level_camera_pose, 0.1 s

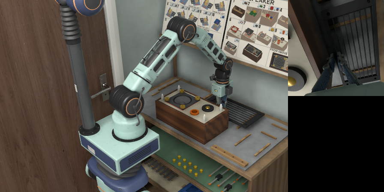R 316 1038 1540, 0 100 0, 75 0 66, 11. Base. Camera 1090, -4 51 86, 100 7 0
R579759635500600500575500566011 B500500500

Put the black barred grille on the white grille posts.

R579749635500600500575500566000
